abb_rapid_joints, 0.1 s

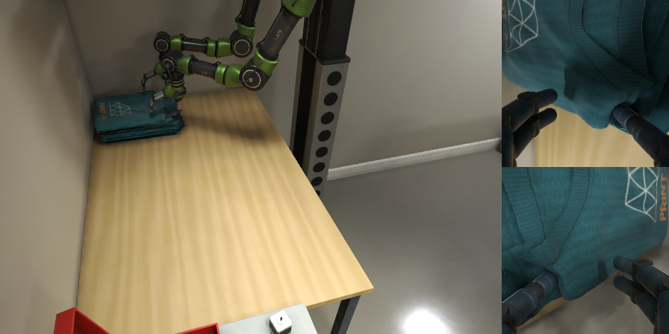R joints 9 8 91 0 -101 -10, 593 -293 922, 62 0 -79, 79 0 62, 59, tips 0 -39 145, 12 37 147, -12 37 147. L joints -36 19 76 1 -97 37, 572 -76 923, 62 0 -79, -79 -1 -62, 59, tips 0 39 146, 12 -38 147, -12 -38 147. Torso joints 749. Base. Camera 573 1290 1716, -22 -74 -64, -96 28 1
T_ROB_R: MoveAbsJ [9.4,8.1,91.3,-0.4,-100.9,-9.8], vmax, fine, tool0;
T_ROB_R: g_MoveTo 59.0;
T_ROB_R: Set_thumb [0.0,-39.0,145.5];
T_ROB_R: Set_index [11.5,37.4,146.8];
T_ROB_R: Set_middle [-11.5,37.0,147.1];
T_ROB_L: MoveAbsJ [-36.0,19.1,76.2,1.2,-96.6,36.6], vmax, fine, tool0;
T_ROB_L: g_MoveTo 59.3;
T_ROB_L: Set_thumb [0.0,38.7,145.5];
T_ROB_L: Set_index [11.5,-37.5,146.8];
T_ROB_L: Set_middle [-11.5,-37.8,147.1];
Set_torso [748.7];
Set_base [0.0,0.0,0.0];

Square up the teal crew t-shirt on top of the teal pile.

T_ROB_R: MoveAbsJ [9.4,8.6,90.6,-0.4,-100.7,-9.8], vmax, fine, tool0;
T_ROB_R: g_MoveTo 59.4;
T_ROB_R: Set_thumb [0.0,-39.1,145.5];
T_ROB_R: Set_index [11.5,38.0,146.9];
T_ROB_R: Set_middle [-11.5,37.3,147.1];
T_ROB_L: MoveAbsJ [-35.8,19.4,75.7,1.2,-96.3,36.3], vmax, fine, tool0;
T_ROB_L: g_MoveTo 59.7;
T_ROB_L: Set_thumb [0.0,38.9,145.6];
T_ROB_L: Set_index [11.5,-37.9,146.9];
T_ROB_L: Set_middle [-11.5,-38.2,147.1];
